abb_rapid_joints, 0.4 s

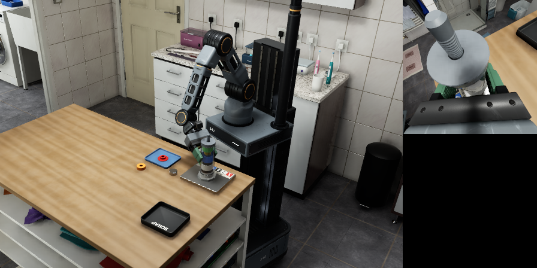R joints -10 29 124 88 56 32, 437 224 114, 8 86 -51, 99 -10 -1, 57. Torso joints 551. Base. Camera 1338 1299 1001, -55 -68 -49, -79 62 3
MoveAbsJ [-9.8,28.7,124.4,88.2,56.4,32.2], vmax, fine, tool0;
g_MoveTo 57.5;
Set_torso [551.4];
Set_base [0.0,0.0,0.0];

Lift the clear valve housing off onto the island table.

MoveAbsJ [-9.8,24.1,124.6,85.3,56.6,37.4], vmax, fine, tool0;
g_MoveTo 49.6;
